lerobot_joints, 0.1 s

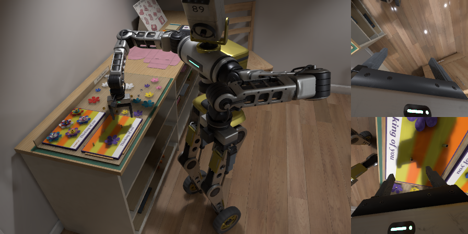R joints 87 55 -108 110 -99 72 -11, 401 -239 81, 0 0 -100, 93 -38 0, 82. L joints 12 115 0 108 117 -94 16, 323 429 349, 0 0 -100, 0 100 0, 110. Torso joints 465. Base. Camera 690 855 949, -37 -68 -63, -86 51 -4
{"right_j1.pos": 87.1, "right_j2.pos": 55.3, "right_j3.pos": -107.7, "right_j4.pos": 110.5, "right_j5.pos": -99.2, "right_j6.pos": 71.6, "right_j7.pos": -10.9, "right_grip.pos": 75, "left_j1.pos": 12.1, "left_j2.pos": 115.1, "left_j3.pos": 0.3, "left_j4.pos": 107.8, "left_j5.pos": 117.5, "left_j6.pos": -94.5, "left_j7.pos": 16.3, "left_grip.pos": 100, "t1.pos": 464.7, "forward.pos": 0.0, "left.pos": 0.0, "turn_left.pos": 0.0}

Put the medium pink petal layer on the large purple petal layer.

{"right_j1.pos": 86.7, "right_j2.pos": 65.3, "right_j3.pos": -109.0, "right_j4.pos": 118.2, "right_j5.pos": -102.0, "right_j6.pos": 71.6, "right_j7.pos": -11.3, "right_grip.pos": 65, "left_j1.pos": 12.1, "left_j2.pos": 115.1, "left_j3.pos": 0.3, "left_j4.pos": 107.8, "left_j5.pos": 117.5, "left_j6.pos": -94.4, "left_j7.pos": 16.3, "left_grip.pos": 100, "t1.pos": 464.7, "forward.pos": -0.1, "left.pos": 0.0, "turn_left.pos": 0.0}
